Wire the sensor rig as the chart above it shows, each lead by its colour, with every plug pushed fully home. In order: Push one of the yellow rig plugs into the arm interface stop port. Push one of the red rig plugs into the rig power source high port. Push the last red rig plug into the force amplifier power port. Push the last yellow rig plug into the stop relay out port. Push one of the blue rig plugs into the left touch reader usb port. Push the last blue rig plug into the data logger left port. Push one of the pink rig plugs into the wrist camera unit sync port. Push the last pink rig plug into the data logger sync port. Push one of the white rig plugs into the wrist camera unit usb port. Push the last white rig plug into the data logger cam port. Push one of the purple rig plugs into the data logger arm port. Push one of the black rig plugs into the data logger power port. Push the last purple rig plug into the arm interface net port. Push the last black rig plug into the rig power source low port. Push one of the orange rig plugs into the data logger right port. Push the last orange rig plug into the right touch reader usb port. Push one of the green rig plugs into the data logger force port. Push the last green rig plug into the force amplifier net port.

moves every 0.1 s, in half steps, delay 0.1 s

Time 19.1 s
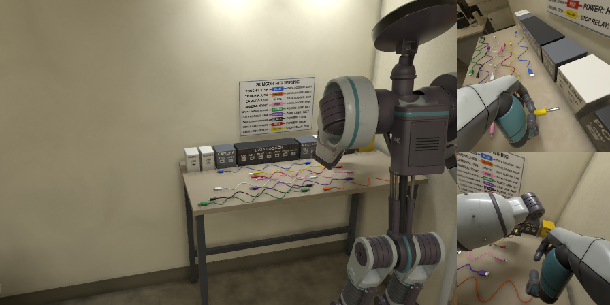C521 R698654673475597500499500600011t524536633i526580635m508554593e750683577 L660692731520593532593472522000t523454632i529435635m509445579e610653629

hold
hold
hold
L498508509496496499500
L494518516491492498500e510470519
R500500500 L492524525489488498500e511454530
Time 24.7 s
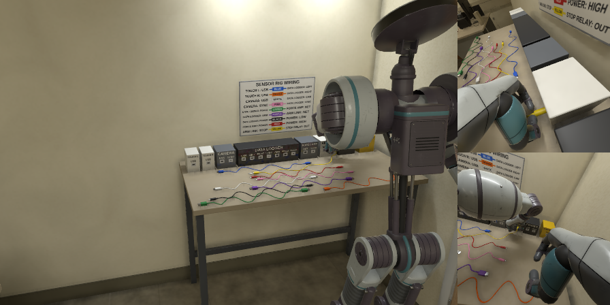C521 R698654673475597500499500600011t524536633i526580635m508554593e750683577 L656698749519594529592473527006t524461633i527423635m509446589e611622646

Lt500501500
L500494500e495490503
L500486500t500499500e490486505
L498472496t500499500e477480509
L495464488500502500500e457480513
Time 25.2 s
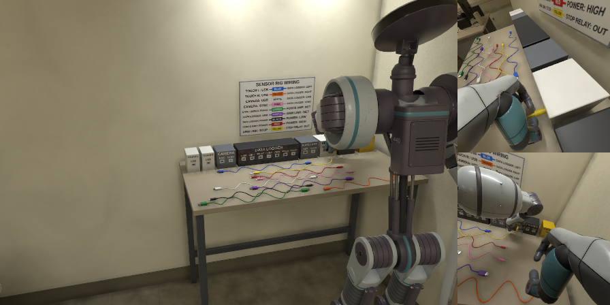C521 R698654673475597500499500600011t524536633i526580635m508554593e750683577 L656696748519594529593473527009t524463634i526421636m509445593e610620647

L488462468499512502500e419490512
L480466446499522504500e388504507
L468478427498530506500e371512500
L457482424499536507500
L452484433499538507500
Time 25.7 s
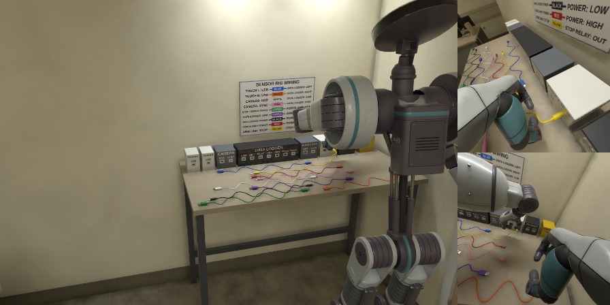C521 R698654673475597500499500600011t524536633i526580635m508554593e750683576 L651689736520594526597477511009t524462634i526421636m509445593e588619649

L449488446499538507500
L448490456499538507500
L447490460499538507500e405480484
L446490459501538508500
L446488456501538508500
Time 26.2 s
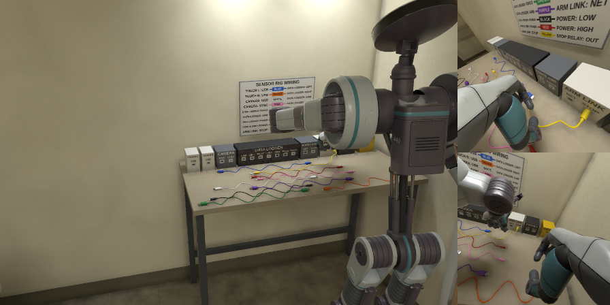C521 R698654673474597500499500600011t524536633i526580635m508554593e750683576 L638686723521596521596484478009t524462634i526421636m509445593e560618645

L448488450502538507500
L451486447503538505500
L452488443503538505500e407472464
L452488440505538507500e410472460
L452488440505538507500e411488450
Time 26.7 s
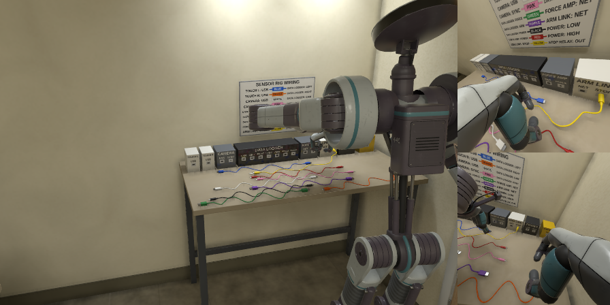C521 R698654673474597500499500600011t524536633i526580635m508554593e750683576 L625683709521596517584491446009t524462634i526421636m509445593e536613638

L453486441503538505500
L455488442503536505500
L458486448505534504500
L463492455504530501500
L469494463504524501500
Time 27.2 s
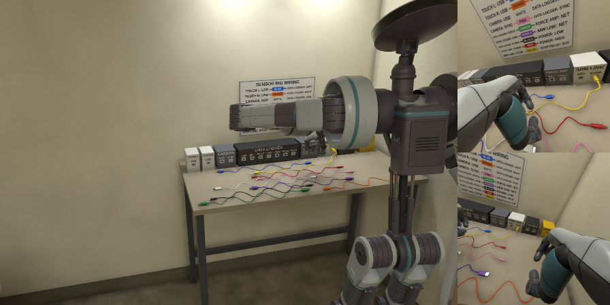C521 R698654673475597500499500600011t524536633i526580635m508554593e750683576 L613679694521597515562499422009t524462634i526421636m509445593e515608624

L481496479502514501500
hold
L502500501
hold
L500500500
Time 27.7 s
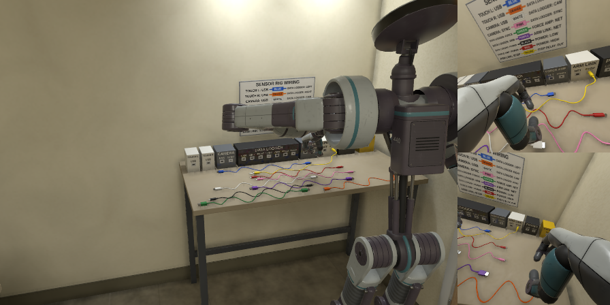C521 R698654673475597500499500600011t524536633i526580635m508554593e750683576 L610679690521597514555500417009t524462634i526421636m509445593e507607618

hold
hold
L497500500
hold
hold
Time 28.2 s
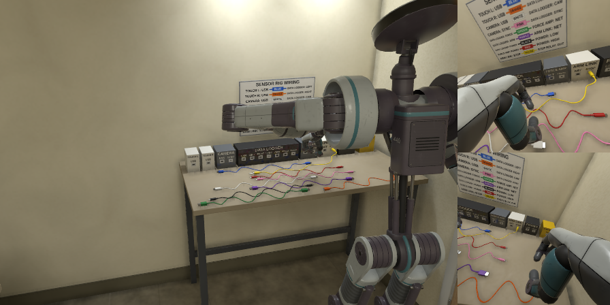C521 R698654673475597500499500600011t524536633i526580635m508554593e750683577 L610679690521597514555500417009t524462634i526421636m509445593e507607618

hold
B501502497
B504507485
B509514468
B515522452
B520528440
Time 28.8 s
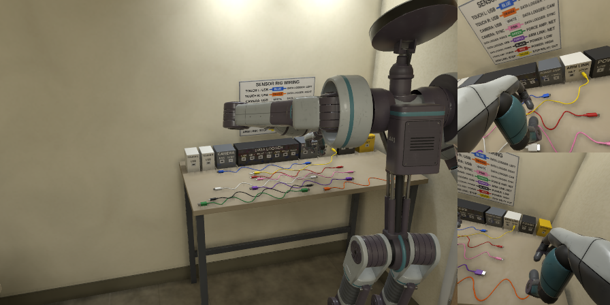C521 R703654671475597501505500600011t524536633i526580635m508554593e749683573 L616678693522597513550500414009t524462634i526421636m509445593e508607625

B522531432
B522532431
B521530435
B517525445
B513518458
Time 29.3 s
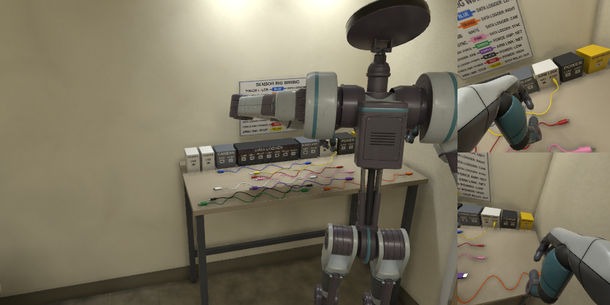C521 R716654665476597507528500596011t524536633i526580635m508554593e739683559 L637679707525597507529500404009t524462634i526421636m509445593e516607664

B507511476
hold
hold
hold
hold
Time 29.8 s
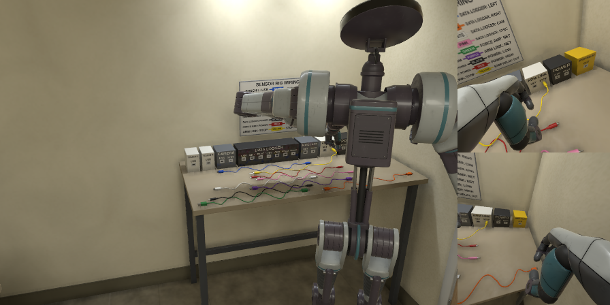C521 R720654662476597509533500594011t524536633i526580635m508554593e735683554 L643679709525597506523500403009t524462634i526421636m509445593e522607677

hold
L500502503
hold
hold
hold
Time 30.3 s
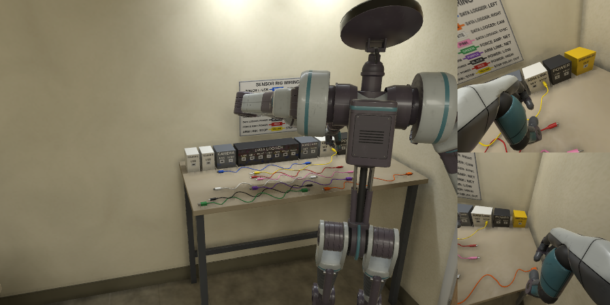C521 R720654663476597508533500594011t524536633i526580635m508554593e735683554 L643679709525597506523500403009t524462634i526421636m509445593e522607676

L500526500
L500554503
L499576502e507534495
L497572503e507530495
L499562502e505528494
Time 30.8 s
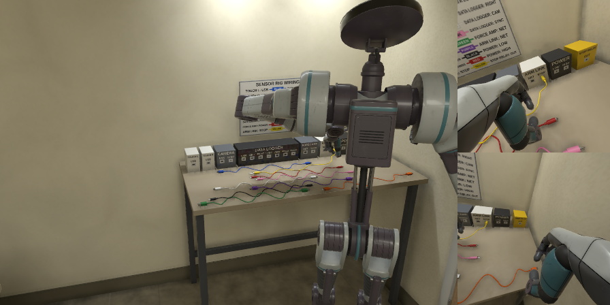C521 R720654663476597508533500594011t524536633i526580635m508554593e735683554 L643690709525597506523500403009t524462634i526421636m509445593e523611676

L500548500e505524494
L500526500
hold
L500502500
hold
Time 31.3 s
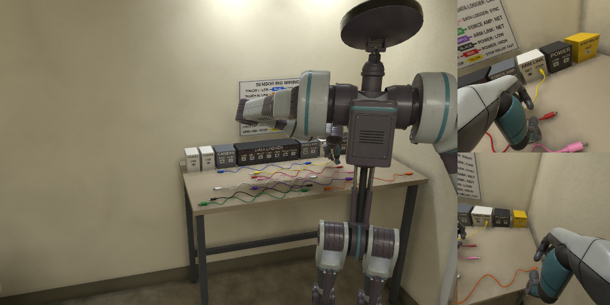C521 R720654662476597508533500594011t524536633i526580635m508554593e735683554 L643698709525597506523500403009t524462634i526421636m509445593e524616675

hold
hold
hold
hold
L502500501
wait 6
L510512501500502500500
L521524503
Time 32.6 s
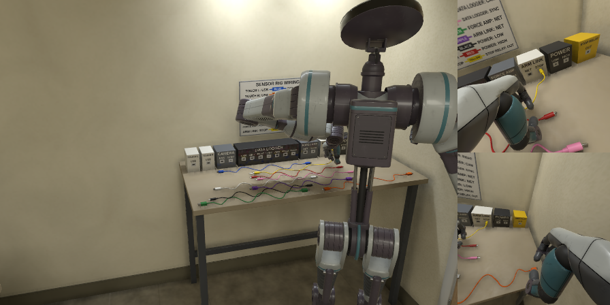C521 R720654662476597508533500594011t524536633i526580635m508554593e735683554 L643698709525597506523500403009t524462634i526421636m509445593e524616675

L526538501500502500500
L520538501e521518503
L510536501500502500500
L503526500
hold
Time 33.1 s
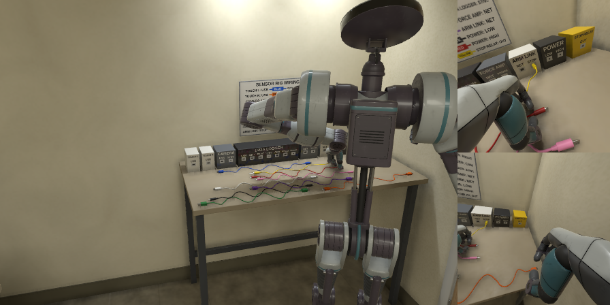C521 R720654663476597508533500594011t524536633i526580635m508554593e735683554 L648707710525597505521500402009t524462634i526421636m509445593e530620676

L498504499
hold
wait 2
L500504500
L500506500
L500500500
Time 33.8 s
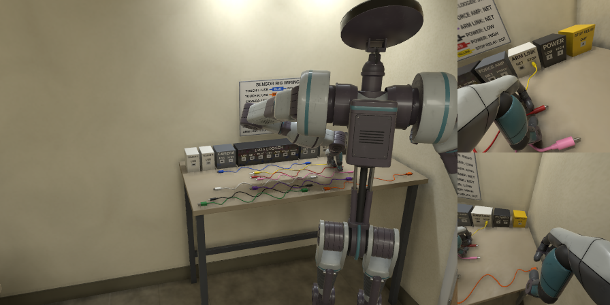C521 R720654662476597508533500594011t524536633i526580635m508554593e735683554 L648708710525597505521500402008t524462633i526421636m509445593e530622675

Lt499500500
Li500500499
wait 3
L502500501
L500500503501500498500t500496500i500504500
hold
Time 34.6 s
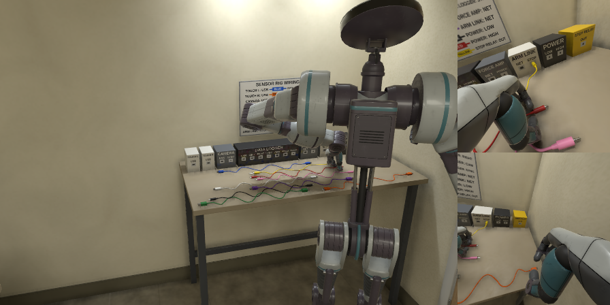C521 R720654662476597508533500594011t524536633i526580635m508554593e735683554 L648708710525597505521500402008t524462633i526421635m509445593e530622675

Lt500496500i500504501
Lt500497500i500504500
Li500505500
Lt500497500i500505500
Lt500497500i500505500
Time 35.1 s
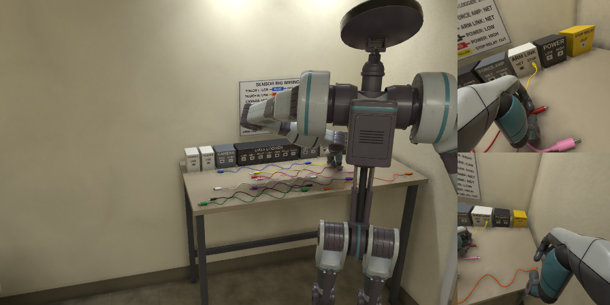C521 R720654662476597508533500594011t524536633i526580635m508554593e735683554 L648708710526596506521500402000t524457633i527428635m509445593e529622675

Lt500496500i500505500
Lt501496500i501505500
L500500500t500499499i500502499
Lt501494497i501506497m500500497
Lt502489495i502511494m500501496
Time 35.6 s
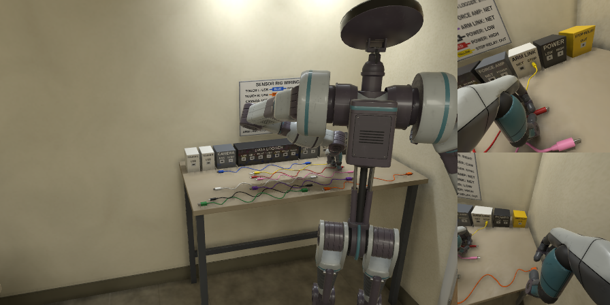C521 R720654662476597508533500594011t524536633i526580635m508554593e735683554 L648708710526596506521500402000t524455634i527432636m509445593e529622675

L502496501i502510495
L503482503t501493497i501507497m500500496
L506466505500496500500i501505498m500500496
L513456509498486499500m500500496
L521456515497476500500m500500496e538490517
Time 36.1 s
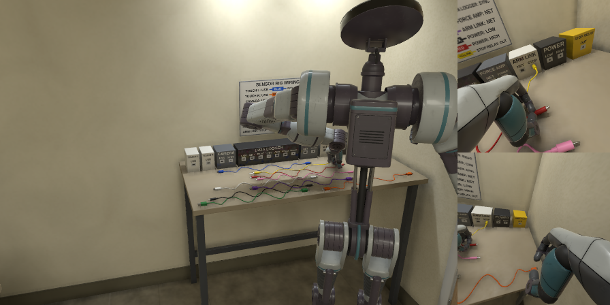C521 R720654662476597508533500594011t524536633i526580635m508554593e735683554 L648705710526596506522500403000t524453633i528434636m509446587e529621675

L528456519496468499500t501494497i501506497m500500496e553492522
L534452524496464499500m500500496
L534458524496462499500t501492496i501507496m500500496
L533462526496462499500t501491496m500499497
L534474524496462499500t501490495i502509495
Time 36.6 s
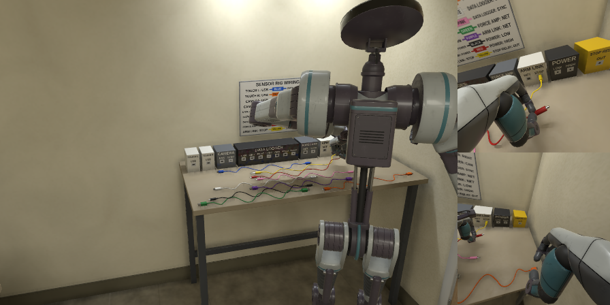C521 R720654662476597508533500594011t524536633i526580635m508554593e735683554 L655693716526596510548496412000t524453634i528434636m509446581e541620680

L534484524496462499500t502489495m500499499e572508512
L534490524498462499500t502489494i502510494e572508509
L536490526498464499500t502488494i502511494e571508506
L534492524497464497500e571512500
L534494524497462497500e571512500
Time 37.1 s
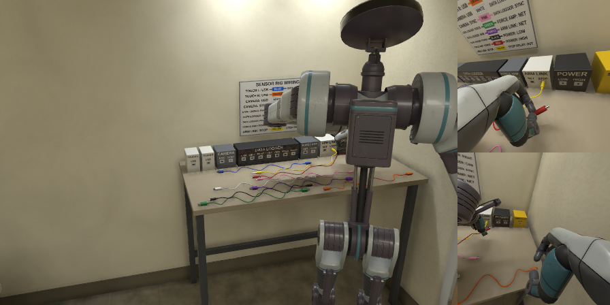C521 R720654662476597508533500594011t524536633i526580635m508554593e736683554 L664688723523596515574492433000t524453634i528434636m509444579e559622682

L533500523498462496500
L534506524500464497500
L533506526500464497500
L534506524500464497500
L534508524498462496500
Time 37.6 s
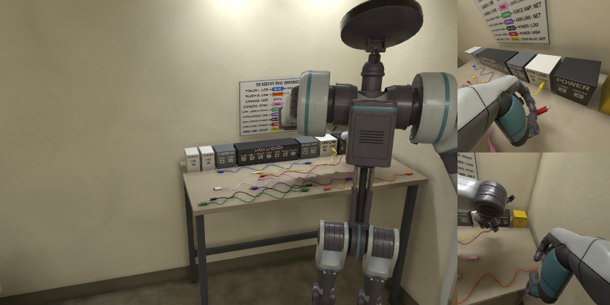C521 R720654662476597508533500594011t524536633i526580635m508554593e736683554 L672688729521596520591488461000t524453634i530434636m509444579e577626681

L534508524501462496500e574504487
L534508524501464496500e573498486
L534508524501464496500e574498485
L533508523501464496500
L531508522501466496500
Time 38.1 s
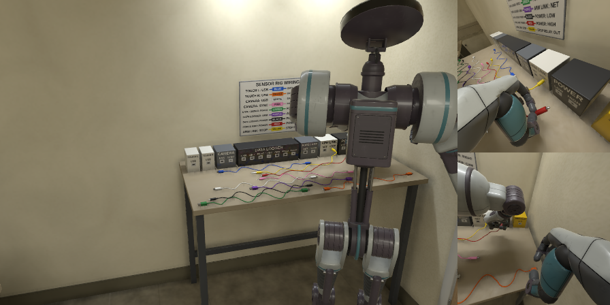C521 R720654662476597508533500594011t524536633i526580635m508554593e735683554 L681690736517595525598484493000t524453634i530434636m509444579e596627678

L527506521501470496500
L524506518503474497500
L519506514501480498500e549484489
L515502510501486498500e536480494
L508498507501492498500e517486499
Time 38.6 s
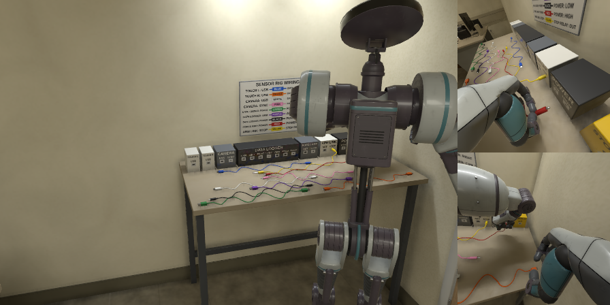C521 R720654662476597508533500594011t524536633i526580635m508554593e735683554 L688693741513595529596481519000t524453634i530434636m509444579e613626673

Lt501489494
Lt501493496i499507496
Lt501494497i499506497
hold
Lt501494497
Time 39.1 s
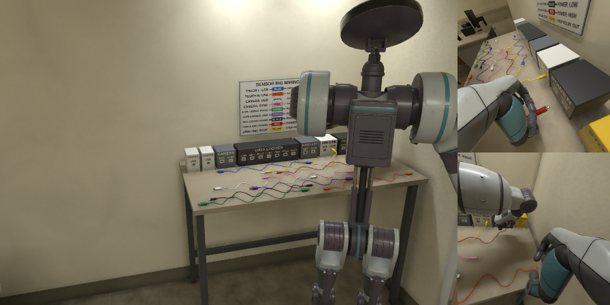C521 R720654662476597508533500594011t524536633i526580635m508554593e735683554 L688692742512595530596480522000t524453634i528434636m509444579e615624673

hold
hold
hold
hold
hold
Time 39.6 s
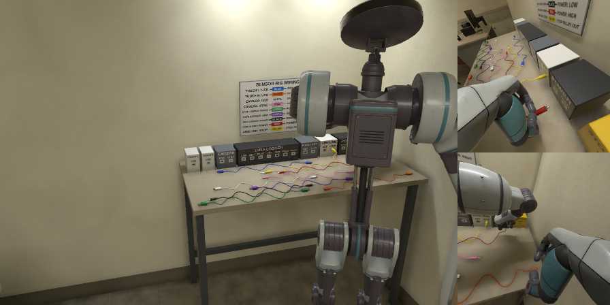C521 R720654662476597508533500594011t524536633i526580635m508554593e735683554 L689692742512595530596481522000t524453634i528434636m509444579e615624673

hold
hold
L495516512496500499500e511490499
L491532526493498499500e524480497
L490540536491498498500e538476493
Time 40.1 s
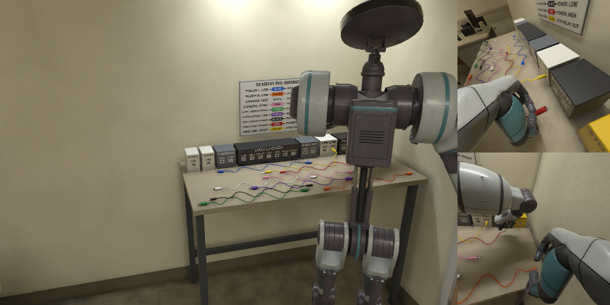C521 R720654662476597508533500594011t524536633i526580635m508554593e735683554 L688693743513595529596481522000t524453634i528434636m509444579e615623673

L491538535491498498500t501492496i501507496e544478488
L491522532494498498500t502491495i502508495e540482487
L493510523t502490495i502509495
L497502513t502489494i502510494
Lt502488494i501511493
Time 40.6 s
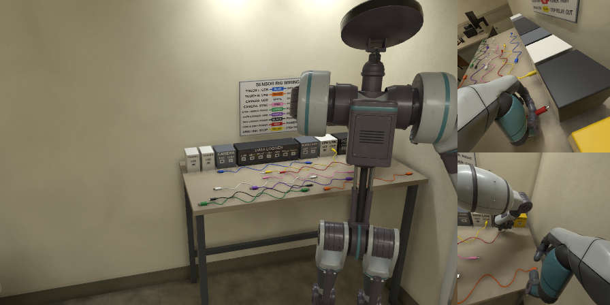C521 R720654663476597508533500594011t524536633i526580635m508554593e735683554 L686701751513596523595481525000t524453634i529434636m509444579e626618670

Lt501491495i499508495
Lt501494497i498505497
hold
hold
hold
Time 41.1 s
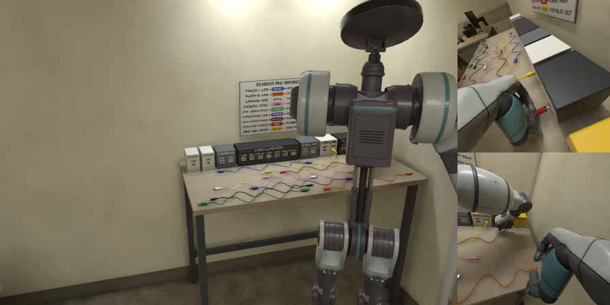C521 R720654662476597508533500594011t524536633i526580635m508554593e735683554 L686701751513596523595481525000t523453634i528435636m509444579e626618670

L498502499
L497504500
hold
L499500504
L499500504
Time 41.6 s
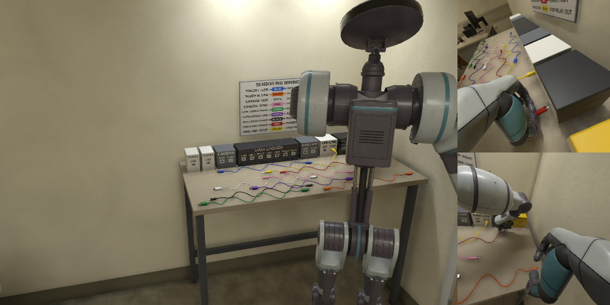C521 R720654662476597508533500594011t524536633i526580635m508554593e735683554 L685702751513596523595481525000t523453634i528435636m509444579e626619670

L499500504
L498500506
L499498507
hold
Lt502493497i500506497
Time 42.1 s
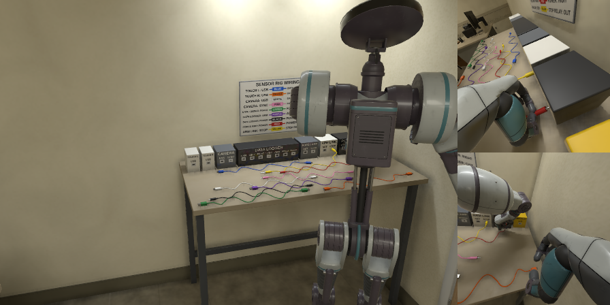C521 R720654662476597508533500594011t524536633i526580635m508554593e735683554 L685702753513596523595481525000t523453634i528434636m509444579e628618669

L497500503t502492496i500507496
Lt502491495i501508495
Lt503492496i502507496
Lt503491495i502509495
Lt503490495i502510494
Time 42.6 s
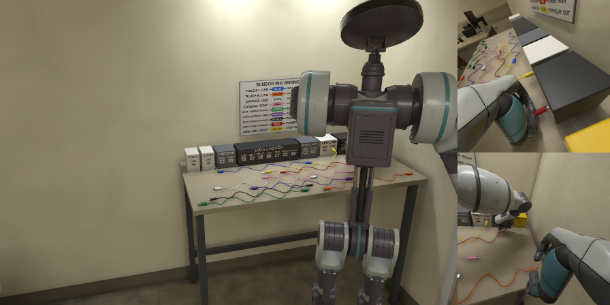C521 R720654662476597509533500594011t524536633i526580635m508554593e735683554 L685702753514596523595481525000t522452634i528435636m509444579e628618669

Lt503488494i501511493
hold
hold
L499496502
L500492503
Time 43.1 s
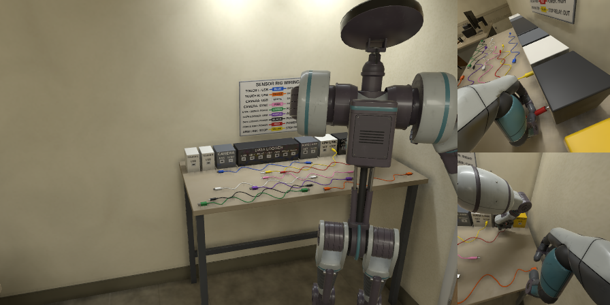C521 R720654662476597509533500594011t524536633i526580635m508554593e735683554 L685702753513596523595481525000t522452634i528434636m509444579e628618669

L499490504503500500500
L499490504
L498490506503502500500
L499488507
L499488507502500501500
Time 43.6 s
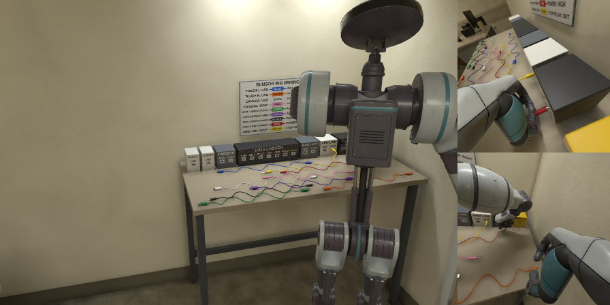C521 R720654662476597509533500594011t524536633i526580635m508554593e735683554 L686700753514596525595480524000t522452634i528434636m509444579e626618670

L499490507504500501500
L498492509507500501500
L495498512509502502500
L493498515
L494498516504500501500
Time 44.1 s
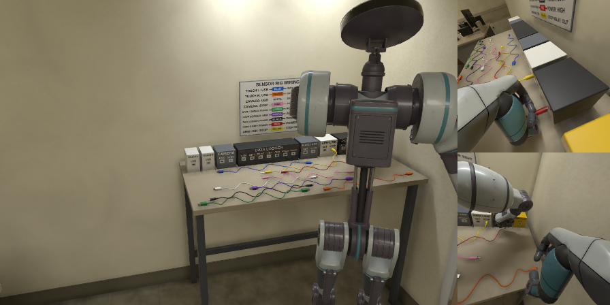C521 R720654662476597509533500594011t524536633i526580635m508554593e735683554 L686698754513595529596480522000t522452634i527433637m509444579e624618671

L495498515
L494498516
hold
hold
hold
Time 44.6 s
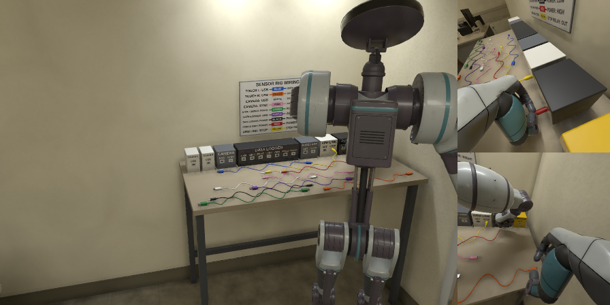C521 R720653662476597509533500594011t524536633i526580635m508554593e735683554 L686698754513595529595480522000t522451634i527433637m509444579e625617671

Rt500501500i500499500 L494500510t503491495i502511493m500500501
Rt500504499i500497499m500500498 L493500508t503500498i501502496m500501506
Rt500501500i500499500m500500499 L495500506500500500500t502509500i499491498m500502510
Rt500504499i500497499m500500498 L496500505t502513502i499487499m500500508
Rt500499501i500500501m500500501 Lt500512501i498486500m499499508
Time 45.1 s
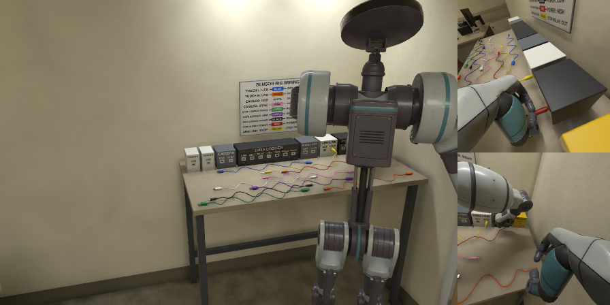C521 R720654662476597509533500594008t524538633i526578635m508554592e735683554 L686698755513595530595480522000t524455633i527429635m509446586e624618671

L498502499t500506500i499492501m499500506
Li500498500
Rt500499500 L501498498i500501500m500500502
L501492498
L500486500
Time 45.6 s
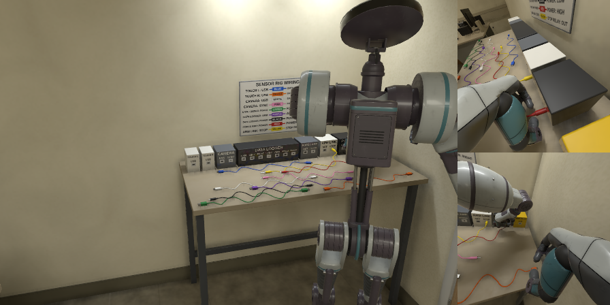C521 R720654662476597508533500594008t524538633i526578636m508554592e735683554 L685698755513595530595480522011t524464634i526419635m508446593e623618671

L498474499
R496500502 L497462492
R476506506500498500500 L487454473500506500500e432492533
R454514513500494500500 L475454452499512502500e401496541
R433522519500492500500 L457456437497518503500e381502540
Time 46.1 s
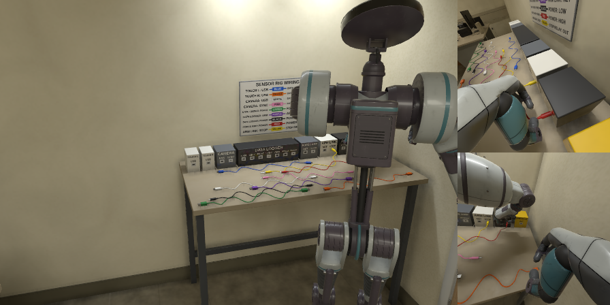C521 R717655663476597508532500595008t524538633i526578636m508554593e735683554 L684689751513594530596480520011t524464634i526419635m508446593e616616676

R417526523500490500500 L441460431497520503500e375506535
R408528527500490500500 L422462443497526503500e367500528
R403530527500488500500 L406468459499532504500e364490523
R400534527500488500500 L396476474498534506500e362484516
R400534527500488500500 L389480481498534506500e365480510
